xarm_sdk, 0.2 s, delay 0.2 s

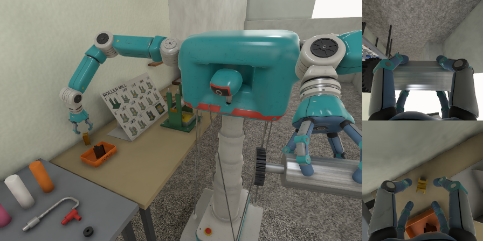R 288 -712 114, -19 -31 -93, -30 92 -25, 60, tips 0 -37 123, 37 0 123, 0 36 123, -37 0 123. L 519 262 382, 75 14 -64, -57 63 -52, 73, tips 0 44 123, 45 0 123, 0 -42 123, -43 0 123. Base. Camera 817 180 619, -76 -43 -49, -46 89 -6
right.set_servo_cartesian([287.9, -712.2, 114.3, -165.2, -15.4, -165.9])
right.set_gripper_position(403)
right.move_thumb(0.0, -36.8, 123.5)
right.move_index(36.8, 0.0, 123.5)
right.move_middle(0.0, 36.4, 123.4)
right.move_ring(-37.2, 0.0, 123.3)
left.set_servo_cartesian([519.3, 262.0, 381.6, -140.9, 33.8, -113.5])
left.set_gripper_position(492)
left.move_thumb(0.0, 44.3, 123.0)
left.move_index(44.7, 0.0, 122.9)
left.move_middle(0.0, -42.1, 123.0)
left.move_ring(-43.1, 0.0, 122.9)
base.move(0.0, 0.0, 0.0)

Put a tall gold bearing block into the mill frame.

right.set_servo_cartesian([283.4, -724.2, 93.8, -163.0, -16.8, -177.8])
right.set_gripper_position(405)
right.move_thumb(0.0, -36.9, 123.5)
right.move_index(37.0, 0.0, 123.5)
right.move_middle(0.0, 36.7, 123.6)
right.move_ring(-37.3, 0.0, 123.2)
left.set_servo_cartesian([517.9, 261.6, 383.8, -140.6, 33.6, -113.4])
left.set_gripper_position(392)
left.move_thumb(1.0, 23.3, 119.0)
left.move_index(8.7, 1.0, 110.9)
left.move_middle(10.0, -9.1, 112.0)
left.move_ring(-18.1, 1.0, 116.9)
